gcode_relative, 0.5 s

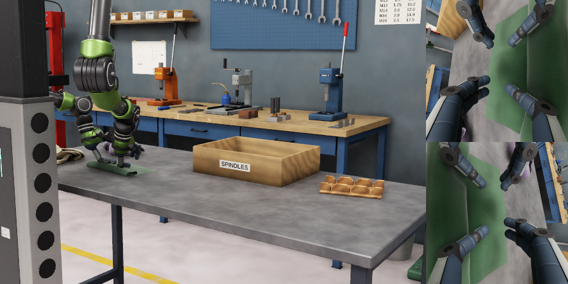R 322 -53 41, 66 36 -66, 72 -7 69, 25, tips 0 -22 146, 12 20 147, -12 20 147. L 331 37 41, 58 -48 -65, -72 7 -69, 25, tips 0 22 145, 12 -20 147, -12 -20 147. Base. Camera -1076 -1496 458, 79 59 -17, 60 -80 0

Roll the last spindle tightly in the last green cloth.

T1 G91 G1 X-1.0 Y0.1 Z13.5 A-0.3 B0.6 C-0.5 S34.3
T1 M100 (thumb) 0.0 -6.4 0.0
T1 M100 (index) 0.0 3.4 0.0
T1 M100 (middle) 0.0 4.1 0.0
T2 G91 G1 X-1.4 Y4.0 Z14.2 A0.4 B0.4 C0.5 S24.0
T2 M100 (thumb) 0.0 0.1 0.0
